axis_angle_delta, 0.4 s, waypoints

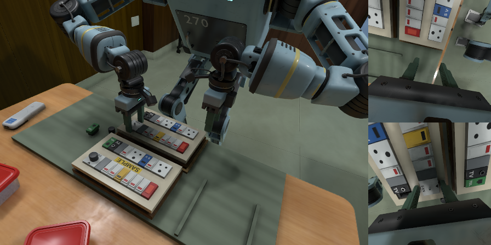R 453 -90 70, 0 0 -100, 100 0 0, 52. L 388 153 145, 0 0 -100, -100 0 0, 52. Base. Camera 869 272 519, -72 -31 -62, -47 88 9

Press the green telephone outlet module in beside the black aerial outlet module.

right position: 0.3 -0.5 1.8; rotation: 0.00 0.00 -1.00 18.5
left position: 0.0 0.0 -0.1; rotation: -0.78 -0.62 -0.05 0.4
base: 0.0 0.0 0.0
